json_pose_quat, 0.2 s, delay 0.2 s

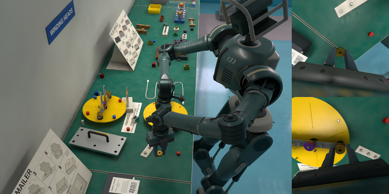R 397 2 85, 0 1 -100, -5 100 1, 35. L 460 264 122, 0 0 -100, -97 -23 0, 26. Base. Camera 627 1189 1135, -9 -79 -60, -99 12 0
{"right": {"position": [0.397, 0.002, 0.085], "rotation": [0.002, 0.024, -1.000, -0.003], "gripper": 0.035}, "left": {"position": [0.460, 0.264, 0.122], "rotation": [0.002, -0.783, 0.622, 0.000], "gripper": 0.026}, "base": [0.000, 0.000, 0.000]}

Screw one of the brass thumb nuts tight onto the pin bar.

{"right": {"position": [0.398, 0.002, 0.085], "rotation": [0.001, 0.486, -0.874, -0.001]}, "left": {"gripper": 0.001}}
